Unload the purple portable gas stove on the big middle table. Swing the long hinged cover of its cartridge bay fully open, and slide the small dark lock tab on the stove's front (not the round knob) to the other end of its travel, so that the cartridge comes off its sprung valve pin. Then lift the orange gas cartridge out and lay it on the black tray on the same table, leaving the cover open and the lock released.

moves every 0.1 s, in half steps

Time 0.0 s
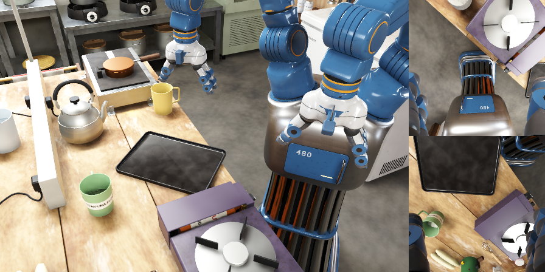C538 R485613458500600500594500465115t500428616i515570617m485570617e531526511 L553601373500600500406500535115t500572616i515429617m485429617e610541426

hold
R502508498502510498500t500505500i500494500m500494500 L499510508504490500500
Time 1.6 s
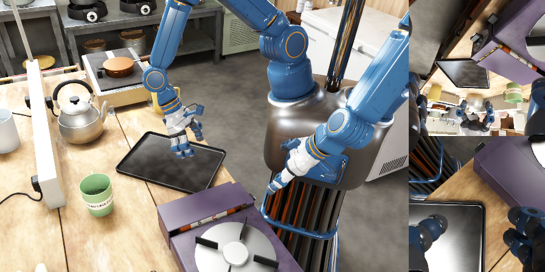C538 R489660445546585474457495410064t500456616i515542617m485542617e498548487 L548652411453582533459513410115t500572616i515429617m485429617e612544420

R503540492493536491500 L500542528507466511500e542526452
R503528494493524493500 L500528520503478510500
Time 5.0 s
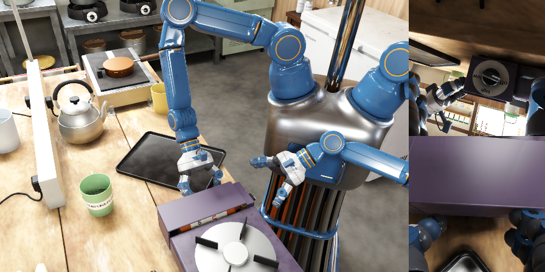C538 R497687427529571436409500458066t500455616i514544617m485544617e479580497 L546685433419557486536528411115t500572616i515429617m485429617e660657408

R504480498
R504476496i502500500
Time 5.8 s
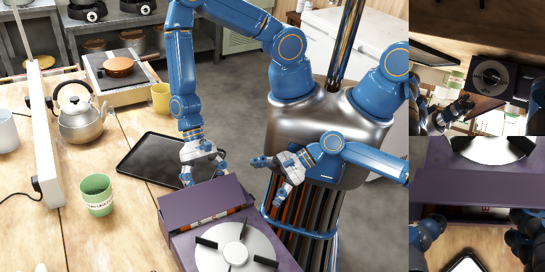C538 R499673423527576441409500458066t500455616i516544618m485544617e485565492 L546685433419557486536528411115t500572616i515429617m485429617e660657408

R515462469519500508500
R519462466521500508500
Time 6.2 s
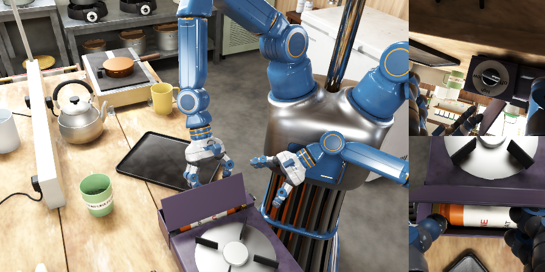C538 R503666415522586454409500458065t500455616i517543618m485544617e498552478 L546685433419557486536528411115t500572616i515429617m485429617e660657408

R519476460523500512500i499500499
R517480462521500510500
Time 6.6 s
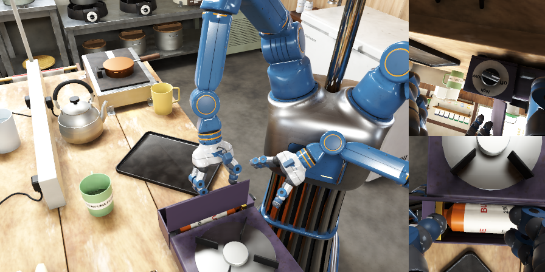C538 R507662407516593466409500458065t500455616i516543617m485544617e514545462 L546685433419557486536528411115t500572616i515429617m485429617e660657408

R508496479506500503500
R509500483
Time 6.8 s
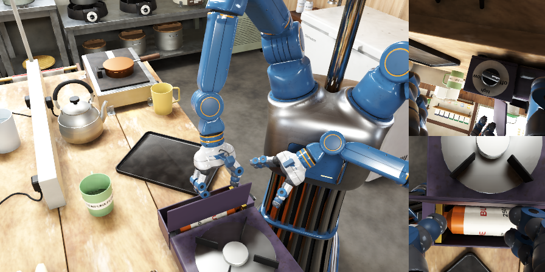C538 R508661405515594468409500458065t500455616i515543617m485544617e518545459 L546685433419557486536528411115t500572616i515429617m485429617e660657408

R509498483502500502500
R503498492502500502500
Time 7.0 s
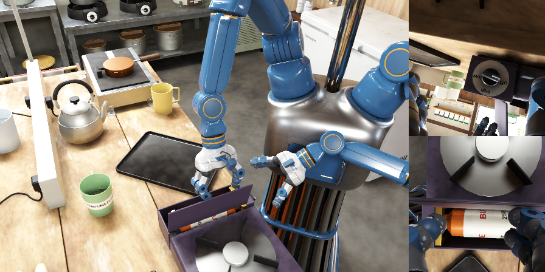C538 R508661404514594469409500458065t500455616i513543617m485544617e519545458 L546685433419557486536528411115t500572616i515429617m485429617e660657408

hold
Ri503501500
Ri504501500
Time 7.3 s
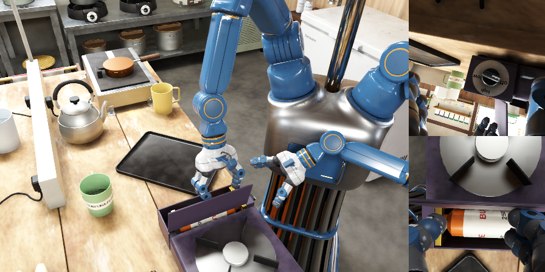C538 R508661404514594469409500458065t500455616i512543617m485544617e520545457 L546685433419557486536528411115t500572616i515429617m485429617e660657408

R501500506 L498506498
R495498531i505502500 L489522491
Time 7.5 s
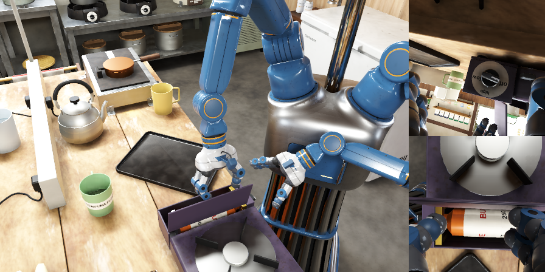C538 R508661405514594469409500458065t500455616i515543617m485544617e520544457 L546686432419557486536528411115t500572616i515429617m485429617e660657408

R489496555502504498500 L479536488
R489498563504520496500i500501500 L475540486
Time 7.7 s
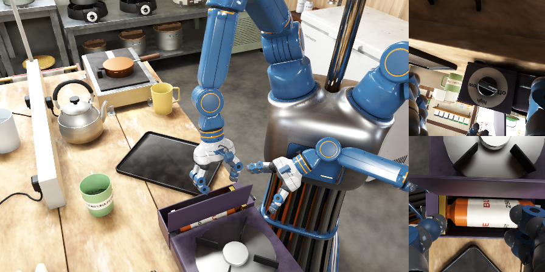C538 R507661412514594469408501461066t500455616i517544617m485544617e518543461 L543691431419557486535528411115t500572616i515429617m485429617e659658409

R497504554507536493500i499500500 L477534486
R505510534509550489500 L479520486
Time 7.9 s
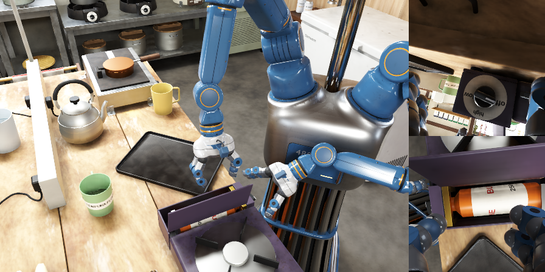C538 R507661417512595470403505476066t500455616i516544617m485544617e518541464 L540694429419557486535528411115t500572616i515429617m485429617e657659409

R512512517511556487500 L479508488
R513514515513560487500 L479502490
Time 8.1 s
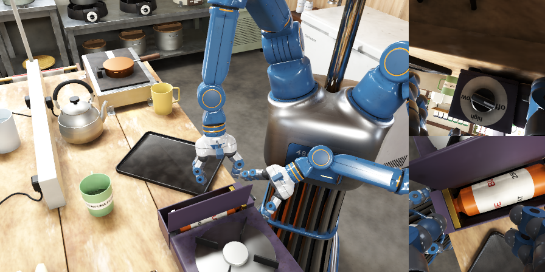C538 R508663419511595471401511498066t500455616i516544617m485544617e519541463 L538695428419557486535528411115t500572616i515429617m485429617e655660409

R513514515513560489500 L483498493
R513514513513560489500 L490492497
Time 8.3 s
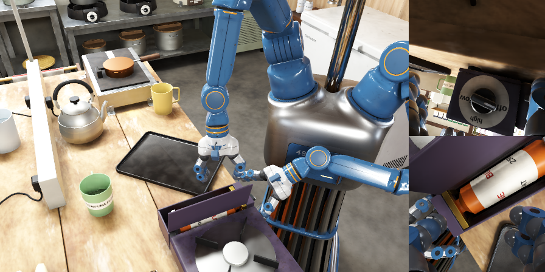C538 R510665420508596474403514522066t500455616i516544617m485544617e521541461 L536695427419558486536528411115t500572616i515429617m485429617e653659409

R513514513511560489500 L496488498
R513514511511558489500 L498482498
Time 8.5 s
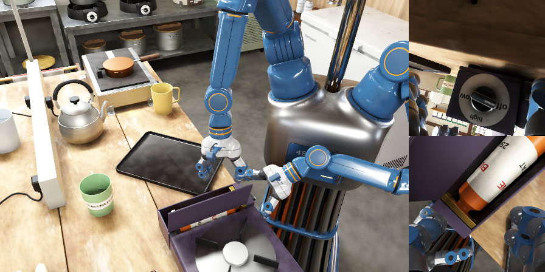C538 R511666421507597476412517544066t500455616i516544617m485544617e523542459 L536694427420558486536528411115t500572615i515429617m485429617e653659408

R511514513511558487500 L498480498
R513514513513560487500 L500480500
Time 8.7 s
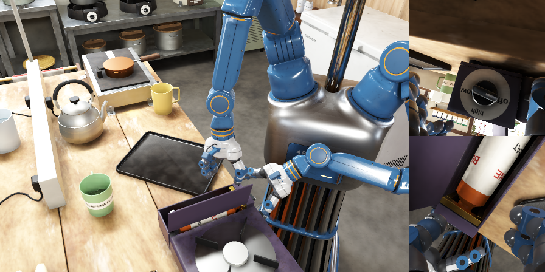C538 R512668423507597479425519563066t500455616i516544617m485544617e526542456 L536692427420558486536528411115t500572616i515429617m485429617e652659408

R513514513513560489500 L498480500
R513514513511560489500 L498482498
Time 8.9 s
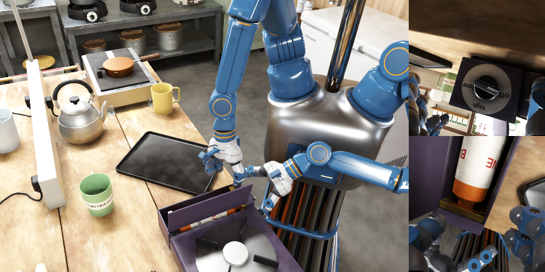C538 R514669424506598482442518579066t500455616i516544617m485544617e530543452 L536690427420558486536529411115t500572615i515429617m485429617e652658407

R511512513509552489500 L500482498
R505506508505528494500 L498482500
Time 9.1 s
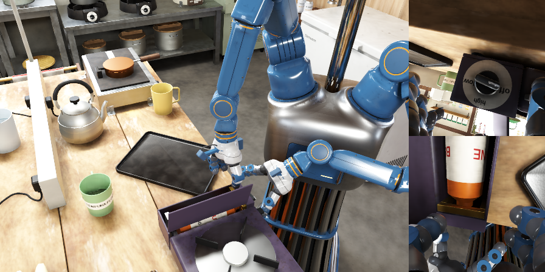C538 R515670425507598484457518589066t500455616i516544617m485544617e532544450 L536689427420558486536528411115t500572616i515429617m485429617e652658407

R502502500502508498500 L498484500e495488490
Re509502493 L500494500e499492494
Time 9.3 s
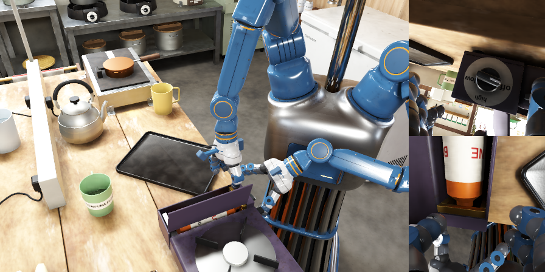C538 R515671425508598484459518589066t500455616i516544617m485544617e532544449 L536688427420558486536529411115t500572615i515429617m485429617e652657406

L506500501e506498499
L521500508t500499501e518500504
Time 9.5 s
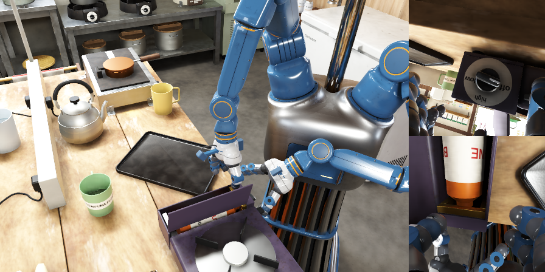C538 R515671425508598484458518589066t500455616i516544617m485544617e533545448 L537688427419557486536528411115t500572615i515429617m485429617e652657406

L533498515e529500506
L538494519e533500507
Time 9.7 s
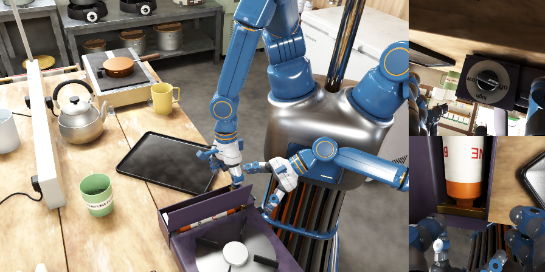C538 R515671425508598484458518589066t500455616i516544617m485544617e533545448 L541688429419557486536528411115t500572616i515429617m485429617e656657407

L534494517500500500500e529500508
L519496510t500501500
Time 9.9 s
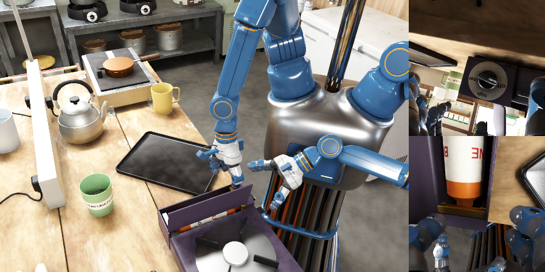C538 R515671425508598484458518589066t500455616i516544617m485544617e533545448 L545687431419557486536528411115t500571616i515429617m485429617e659657408

hold
hold
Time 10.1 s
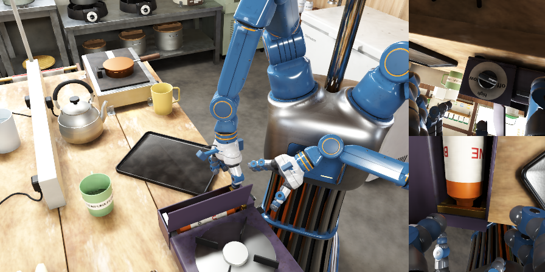C538 R515671425508598484458518589066t500455616i516544617m485544617e533545448 L545687431419557486536528411115t500572616i515429617m485429617e660657408

R500520498498500500500 L512484477
R499540494496500498500 L526468452
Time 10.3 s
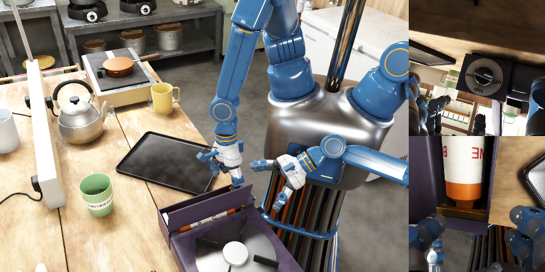C538 R515674425508598483458519589066t500455616i516544617m485544617e531546448 L547684427419557486536528411115t500572616i515429617m485429617e661655407

R499550490494500497500 L531462441
R499548490 L531462443e545448484
